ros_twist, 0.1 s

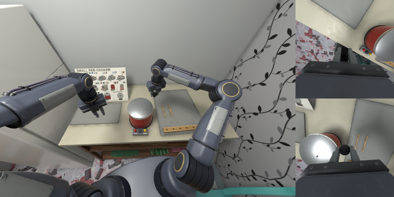R 513 -188 1017, 15 1 -99, 10 -100 0, 32. L 414 160 1040, -1 0 -100, 24 -97 0, 22. Base. Head -14 47. Camera 50 -20 1502, 66 -17 -74, -25 -97 0

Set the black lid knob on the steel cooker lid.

right_twist: {linear: {x: -0.071, y: 0.187, z: 0.062}, angular: {x: -0.02, y: -0.05, z: 0.31}}
right_gripper: {position: 0.000}
left_twist: {linear: {x: 0.000, y: 0.000, z: 0.000}, angular: {x: 0.00, y: 0.00, z: 0.00}}
left_gripper: {position: 0.022}
cmd_vel: {linear: {x: 0.000, y: 0.000}, angular: {z: 0.00}}
head: {pan: 0.00, tilt: 0.00}
